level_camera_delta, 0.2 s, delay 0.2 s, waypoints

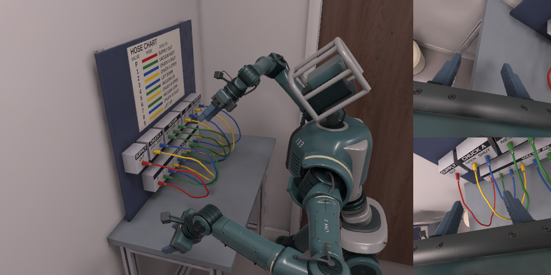R -27 453 1071, -74 68 -4, 30 37 88, 70. L -139 703 752, -56 70 45, 33 -32 89, 70. Base. Camera 1618, -2 44 90, 100 5 0

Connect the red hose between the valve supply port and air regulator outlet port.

done
